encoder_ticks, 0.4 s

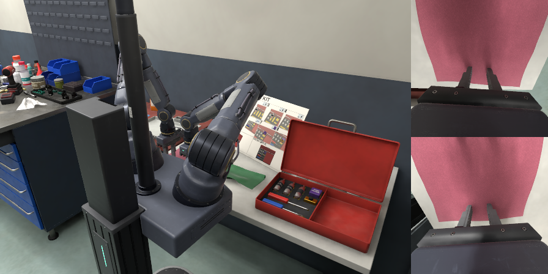R joints -19 79 36 99 -75 56 12, 318 126 13, 0 0 -100, 100 2 0, 34. L joints 26 40 7 131 -86 23 -26, 315 270 13, 0 0 -100, -100 -2 0, 34. Torso joints 583. Base. Camera -520 -688 741, 67 59 -45, 65 -76 -2
1834,2941,2463,3173,1193,2680,2180,34,2346,2508,2132,3533,1069,2314,1755,34,583,0,0,2048

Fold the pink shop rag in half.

1834,2942,2462,3174,1192,2678,2180,24,2346,2509,2131,3532,1067,2313,1759,24,583,0,0,2048
